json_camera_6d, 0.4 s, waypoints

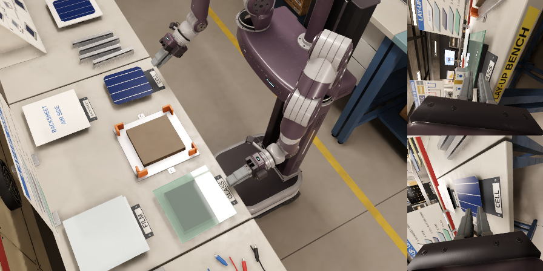R -179 -277 1495, -70 62 35, 56 18 81, 13. L 91 151 1290, -85 51 -13, 14 45 88, 14. Base. Camera 1189, 5 -56 -83
{"right": {"position": [-0.179, -0.277, 1.495], "rotation": [-0.440, -0.762, 0.475, 0.561, 0.179, 0.808], "gripper": 0.013}, "left": {"position": [0.091, 0.151, 1.290], "rotation": [-0.503, -0.734, 0.456, 0.139, 0.453, 0.881], "gripper": 0.014}, "base": [0.000, 0.000, 0.000]}

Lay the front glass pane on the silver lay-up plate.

{"right": {"position": [-0.179, -0.277, 1.495], "rotation": [-0.440, -0.762, 0.475, 0.562, 0.179, 0.808], "gripper": 0.013}, "left": {"position": [0.064, 0.169, 1.288], "rotation": [-0.507, -0.731, 0.456, 0.029, 0.514, 0.857], "gripper": 0.014}, "base": [0.000, 0.001, -0.001]}
